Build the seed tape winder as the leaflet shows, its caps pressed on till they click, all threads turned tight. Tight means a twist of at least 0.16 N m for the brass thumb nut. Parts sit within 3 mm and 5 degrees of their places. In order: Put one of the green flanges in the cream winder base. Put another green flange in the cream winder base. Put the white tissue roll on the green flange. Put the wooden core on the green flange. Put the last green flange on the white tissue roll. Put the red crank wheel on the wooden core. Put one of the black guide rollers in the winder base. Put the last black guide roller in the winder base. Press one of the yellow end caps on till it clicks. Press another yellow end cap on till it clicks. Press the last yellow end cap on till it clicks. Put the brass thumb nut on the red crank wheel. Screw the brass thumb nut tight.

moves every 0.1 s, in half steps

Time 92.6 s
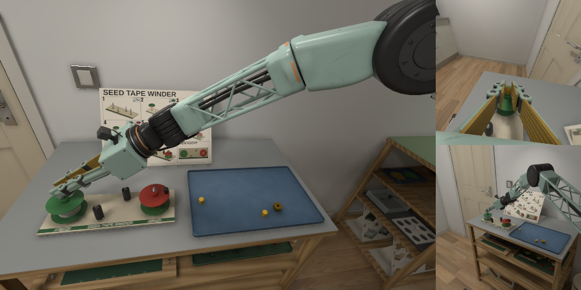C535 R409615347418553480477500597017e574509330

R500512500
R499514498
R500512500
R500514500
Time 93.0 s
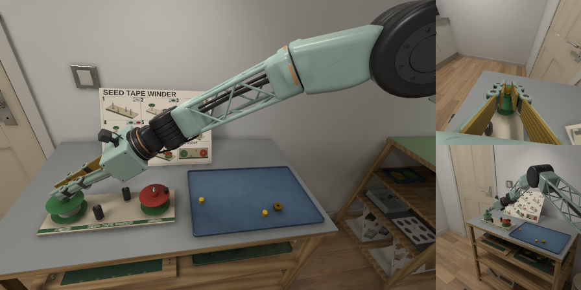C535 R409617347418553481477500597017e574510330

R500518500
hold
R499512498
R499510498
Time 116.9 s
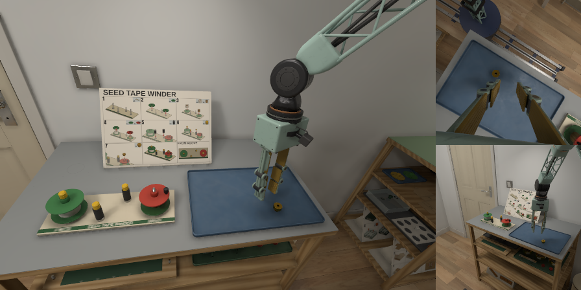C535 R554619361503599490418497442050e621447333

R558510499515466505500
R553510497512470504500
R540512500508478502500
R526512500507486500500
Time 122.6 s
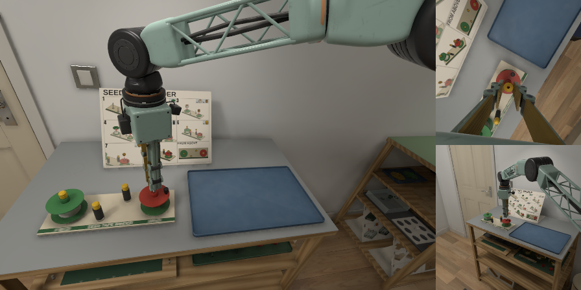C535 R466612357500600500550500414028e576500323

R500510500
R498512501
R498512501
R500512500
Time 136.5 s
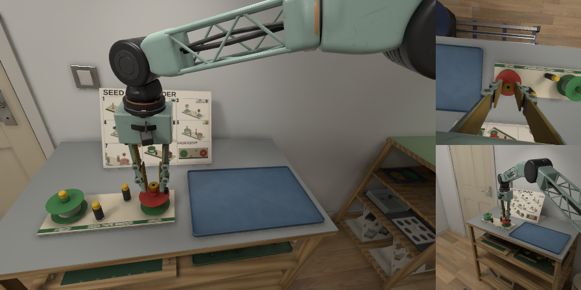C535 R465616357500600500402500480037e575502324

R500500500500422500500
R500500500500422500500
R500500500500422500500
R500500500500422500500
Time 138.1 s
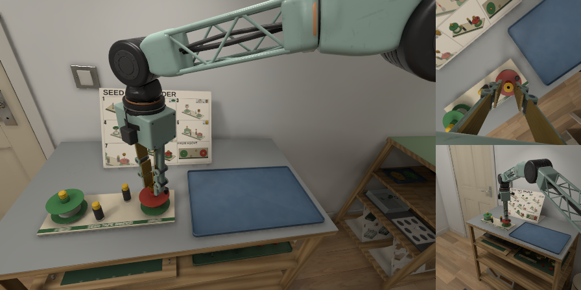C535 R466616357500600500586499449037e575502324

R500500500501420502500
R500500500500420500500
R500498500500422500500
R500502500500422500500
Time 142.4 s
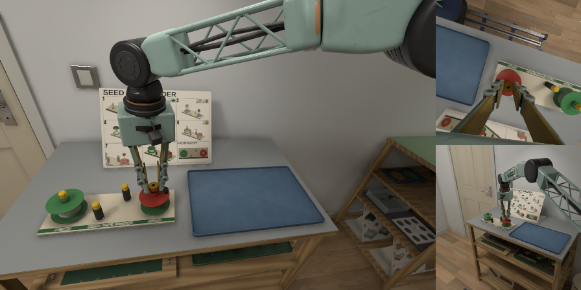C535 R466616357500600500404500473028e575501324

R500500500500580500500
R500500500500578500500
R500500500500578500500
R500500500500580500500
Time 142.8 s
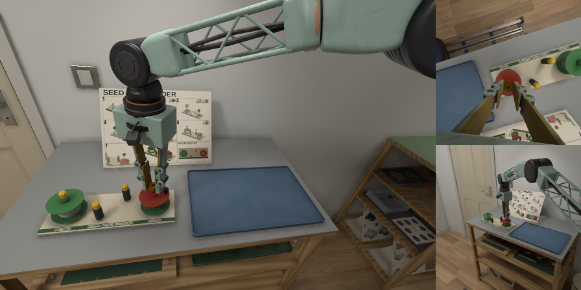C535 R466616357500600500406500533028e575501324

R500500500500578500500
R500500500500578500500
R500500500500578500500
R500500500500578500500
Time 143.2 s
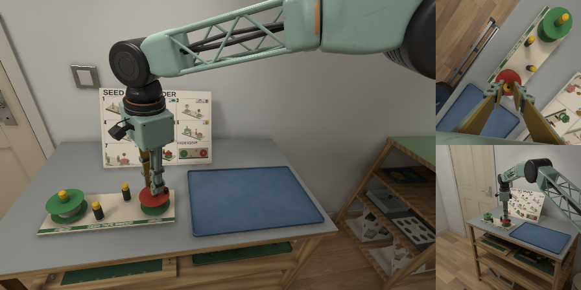C535 R466616357500600500441500580028e575502324

R500500500500580500500
R500500500500580500500
R500500500500578500510
R500500500500558500509
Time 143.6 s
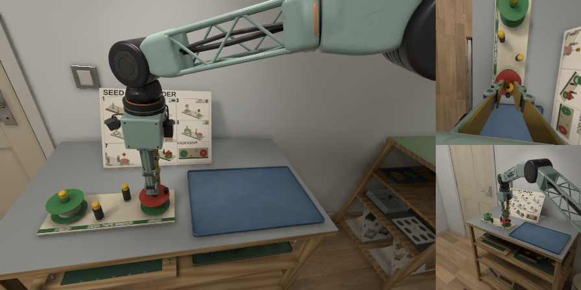C535 R466616357500600500497500600028e575502324

R500500500500524500500
R500500500500504500500
hold
R500500500500478500500
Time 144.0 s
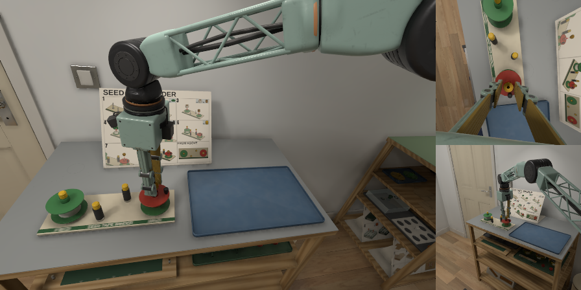C535 R466617357500600500508500600037e575502324

R500500500500446500500
R500500500500426500500
R500500500500420500500
R500500500500420500500
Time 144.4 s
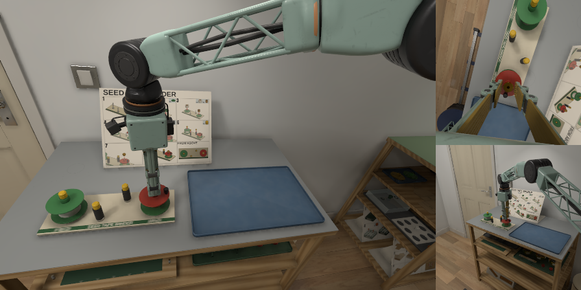C535 R466617357500600500460500592037e575502324

R500500500500422500500
R500500500500422500500
R500500500500422500500
R500500500500420500500
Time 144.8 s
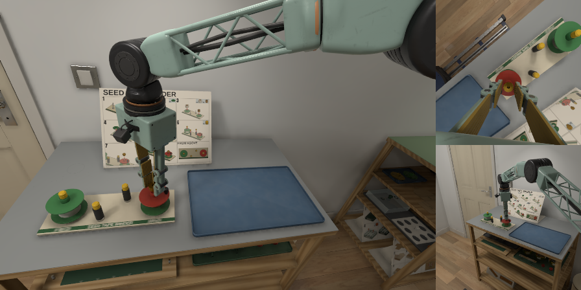C535 R466616357500600500415500553037e575501324

R500500500500422500500
R500500500500422500500
R500500500500422500500
R500500500500422500500
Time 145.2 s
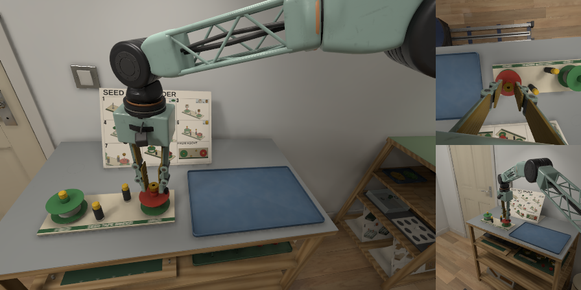C535 R466617357500600500400500496037e575501324

R500500500500420500500
R500500500500420500500
R500502500500422500500
R500500500500422500500
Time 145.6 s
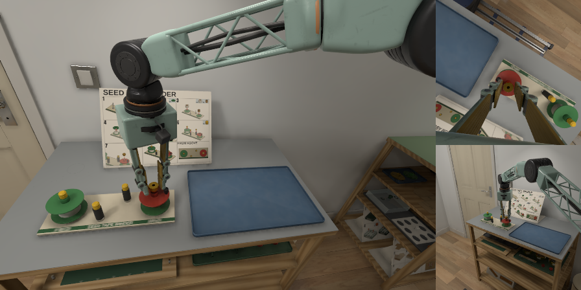C535 R466617357500600500421500439037e575501324

R500500500500422500500
R500500500500422500500
R500500500500422500500
R500500500500422500500
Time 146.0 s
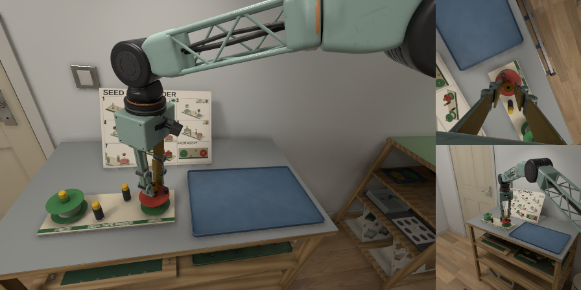C535 R466617357500600500469499405037e575501324

R500500500500420500500
R500500500502420499500
R500500500502422499500
R500500500500422500500
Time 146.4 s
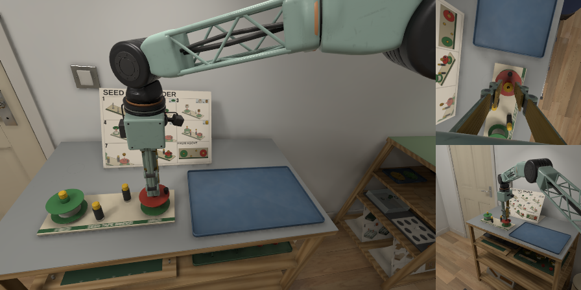C535 R466617357500600500529500404037e575502324

R501500502500422500500
R500500500500422500500
R499500498500422500500
R500500500500422500500
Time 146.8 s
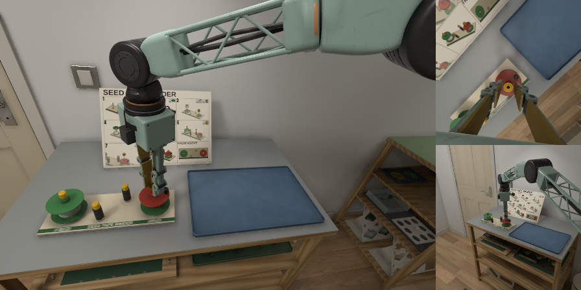C535 R466617357500600500578500437037e575502324

R500500500500422500500
R500500500500422500500
R500500500500422500500
R500500500500420500500
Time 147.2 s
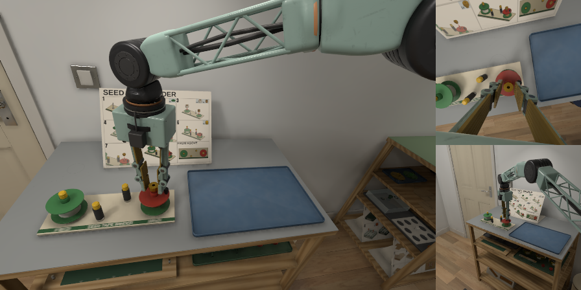C535 R466617357500600500600500492037e575502324

R500500500500420500500
R500500500500422500500
R500498500500422500500
R500500500500432500500
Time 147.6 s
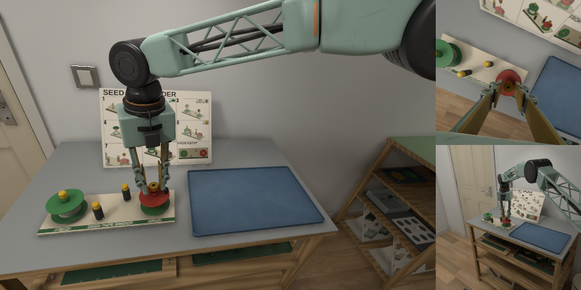C535 R466617357500600500586500551037e575502324

R500500500500462500500
hold
R500500500500500500500
R500500500500500500477
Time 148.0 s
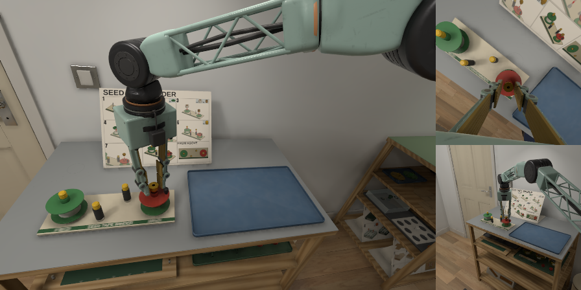C535 R466617357500600500576500565037e575502324

hold
hold
hold
hold
hold
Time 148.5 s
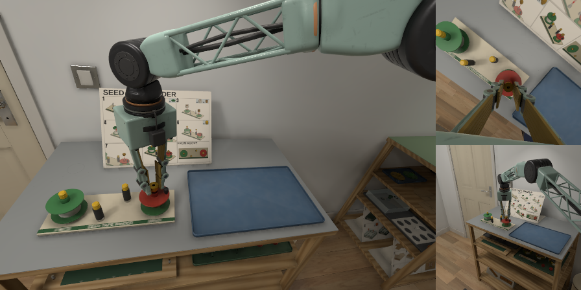C535 R466617357500600500576500565028e575502324

R500500500500534500500
R500500500500568500500
R500500500500580500500
R500500500500578500500
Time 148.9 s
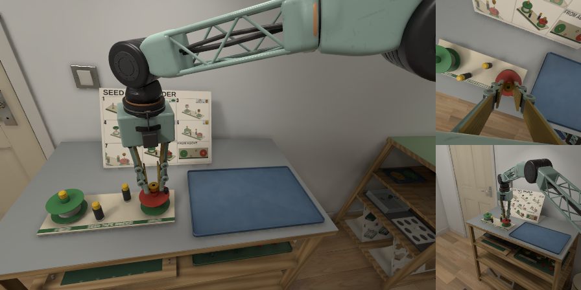C535 R466617357500600500596500529028e575502324

R500500500500578500500
R500500500500578500500
R500500500500578500500
R500500500500580500500
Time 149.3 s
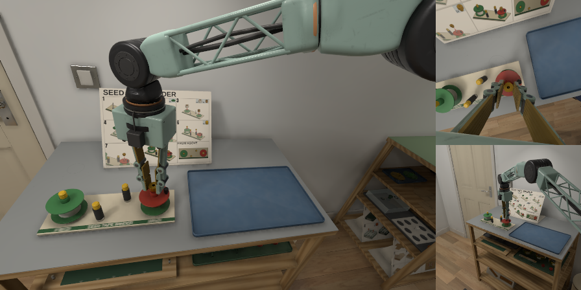C535 R466617357500600500596500470028e575502324

R500500500500580500500
R500500500500578500500
R500500500500578500500
R500500500500580500500
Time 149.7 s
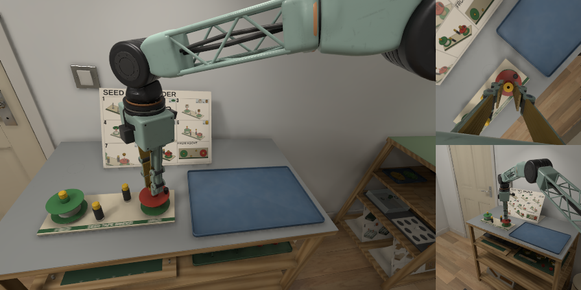C535 R466617357500600500562500421028e575502324

R500500500500578500500
R500500500500578500500
R500500500500578500500
R500500500500580500500
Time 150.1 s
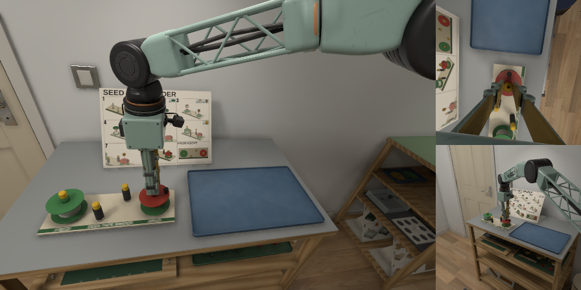C535 R466617357500600500506500400028e575502324

R500500500500580500500
R500500500500578500500
R500500500500578500500
R500500500500580500500
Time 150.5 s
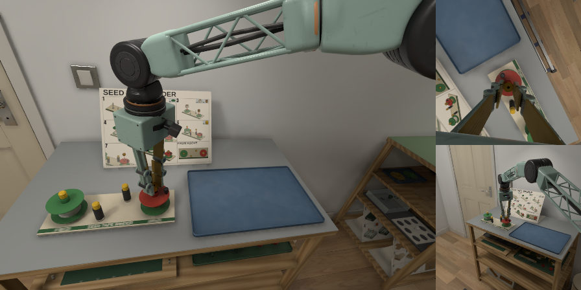C535 R466617357500600500448500414028e575502324

R500500500500580500500
R500500500500578500500
R500500500500578500500
R500500500500578500500
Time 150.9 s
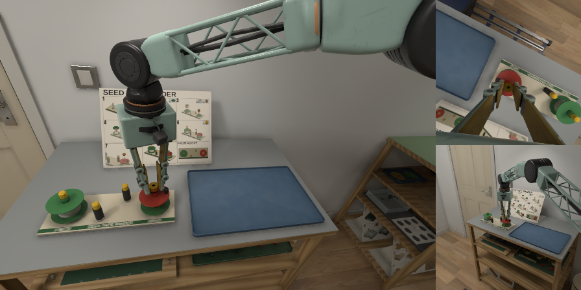C535 R466617357500600500409500459028e575502324

R500500500500580500500
R500500500500578500500
R500500500500578500500
R500500500500578500500
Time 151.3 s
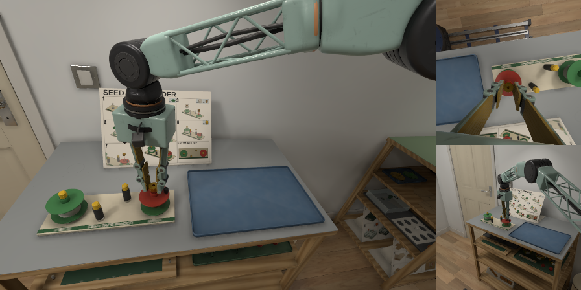C535 R466617357500600500402500518028e575502324

R500500500500580500500
R500500500500580500500
R500500500500580500500
R500500500500578500500
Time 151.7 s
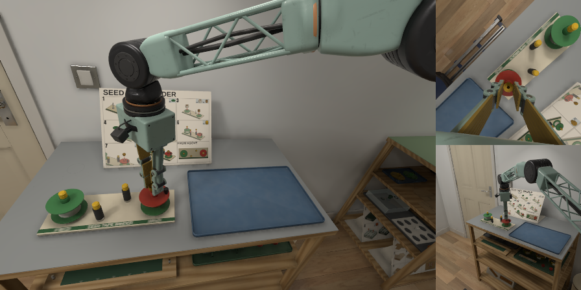C535 R466617357500600500430500571028e575502324

R500500500500578500500
R500500500501578502500
R500500500501578502500
R500500500500578500510
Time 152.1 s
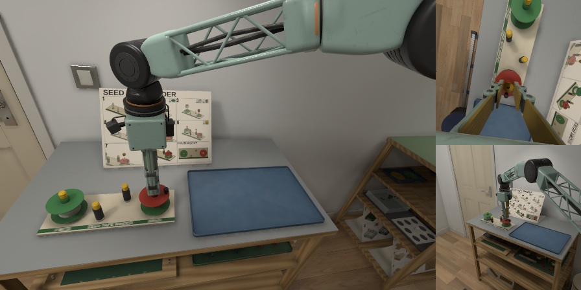C535 R466617357500600500482500598028e575501324

R500500500500558500509
R500500500500526500500
R500498500
hold
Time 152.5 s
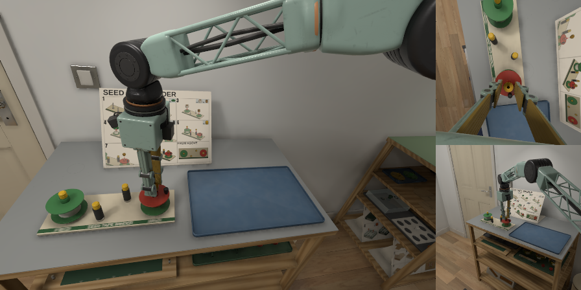C535 R466617357500600500509500600037e575502324

R500500500500478500500
R500500500500444500500
R500500500500424500500
R500500500500418500500
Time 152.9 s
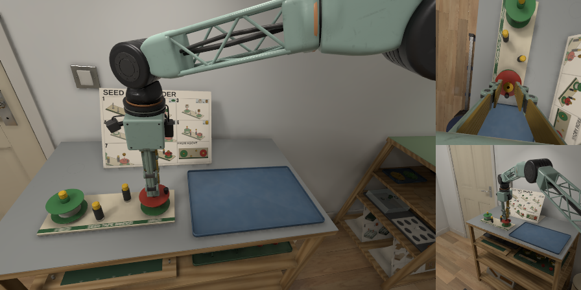C535 R466617357500600500474500597037e575502324

R500500500500418500500
R500500500500420500500
R500500500500420500500
R500500500500420500500
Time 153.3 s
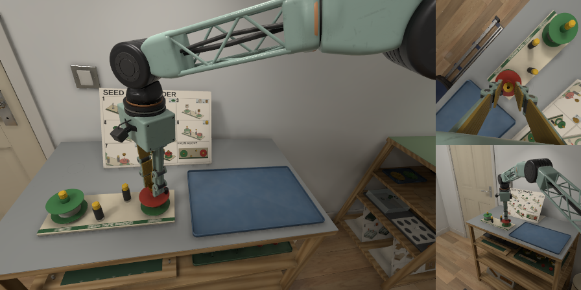C535 R466617357500600500422500563037e575502324

R500500500500420500500
R500500500500420500500
R500500500500418500500
R500500500500418500500
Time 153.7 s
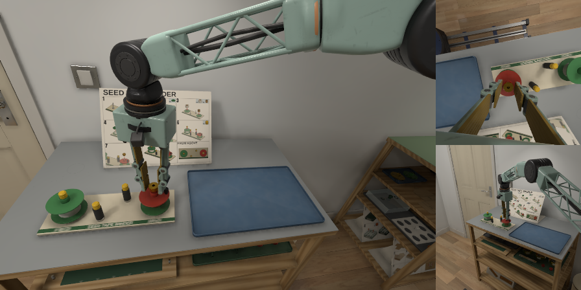C535 R466617357500600500400500506037e575502324

R500500500500418500500
R500500500500420500500
R500500500500420500500
R500500500500420500500
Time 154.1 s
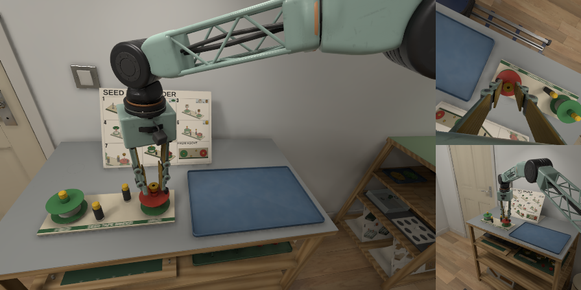C535 R466617357500600500415500447037e575502324

R500500500500420500500
R500500500500420500500
R500500500500418500500
R500500500500420500500
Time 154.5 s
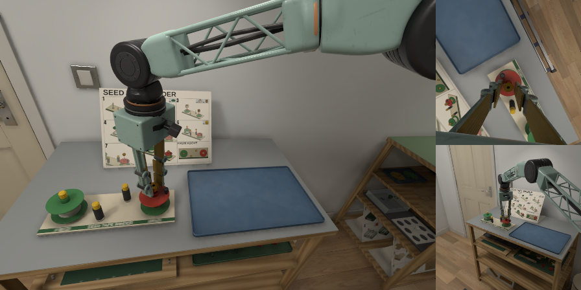C535 R466617357500600499462499407037e575502324

R500500500500420500500
R500500500500418500500
R500500500500418500500
R500500500500420500500
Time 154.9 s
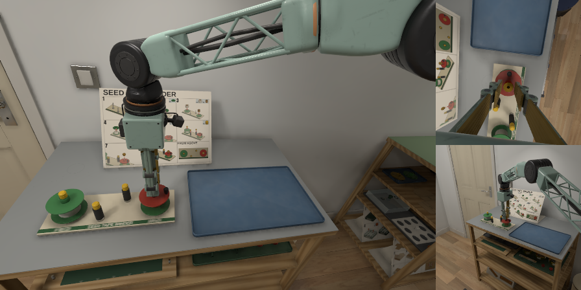C535 R465617357500600499523499403037e575502324

R500500500500420500500
R500500500501420502500
R500500500501420502500
R500498500500420500500
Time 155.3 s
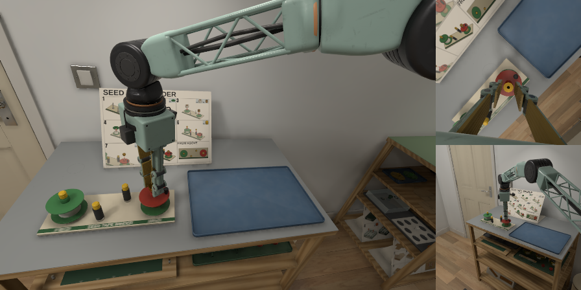C535 R466617357500600500575500434037e575502324

R500500500500418500500
R500502500500420500500
R500500500500420500500
R500500500500420500500
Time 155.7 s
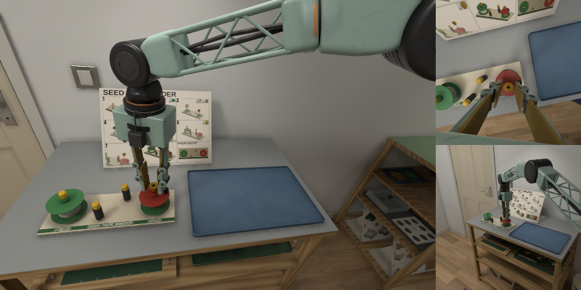C535 R465617357500600500599500490037e575502324

R500500500500418500500
R500498500500420500500
R500500500500420500500
R500502500500418500500
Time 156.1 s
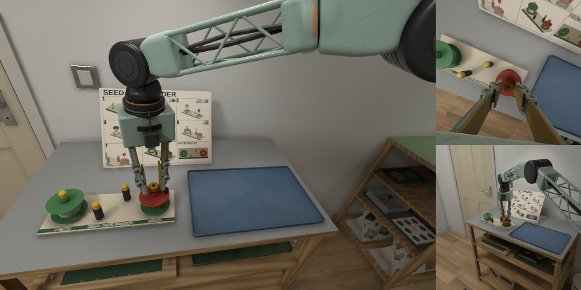C535 R465617357500600500587500550037e575503324

R500500500500420500500
R500500500500422500500
R500500500501446502500
hold
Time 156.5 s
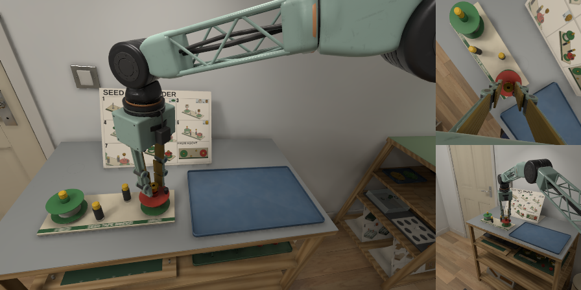C535 R465617357500600500549500587037e575502324

R500498500500498500500
R500500500500502500477
hold
R500500500500500500500
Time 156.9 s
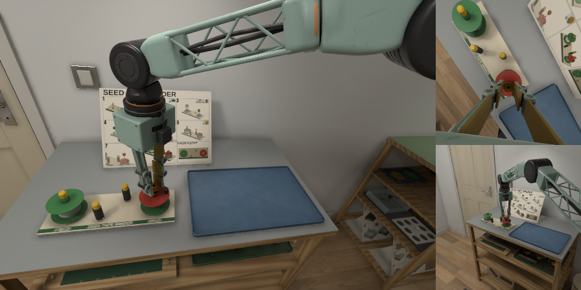C535 R466617357500600500548500588027e575502324

hold
hold
hold
R500500500500534500500
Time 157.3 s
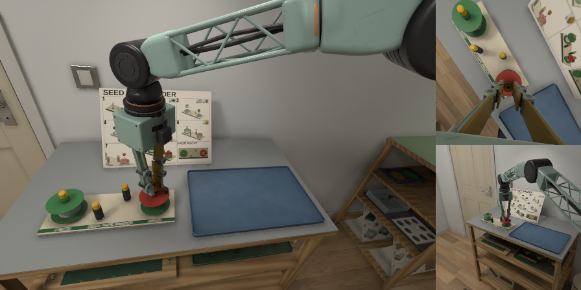C535 R466617357500600500551500586027e575502324

R500500500500570500500
R500500500500582500500
R500500500500580500500
R500500500500580500500
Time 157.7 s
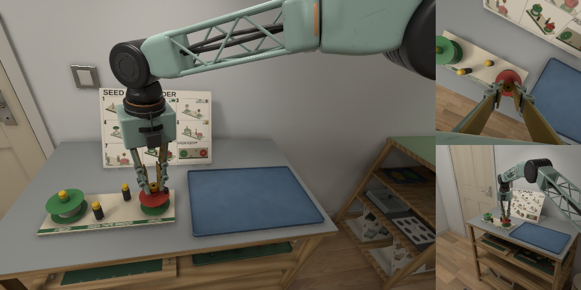C535 R466617357500600500591500541027e575502324

R500500500500580500500
R500500500500580500500
R500500500500580500500
R500500500500582500500
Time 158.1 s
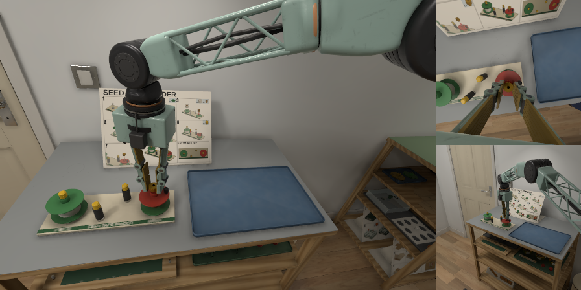C535 R466617357500600500598500481027e575502324

R500500500500580500500
R500500500500580500500
R500500500500582500500
R500500500500582500500
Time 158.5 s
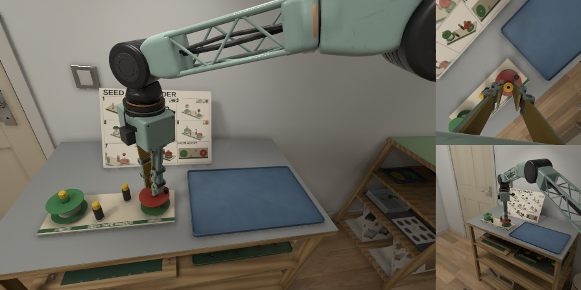C535 R466617357500600500568500427027e575502324

R500500500500580500500
R500500500500580500500
R500500500500580500500
R500500500500582500500
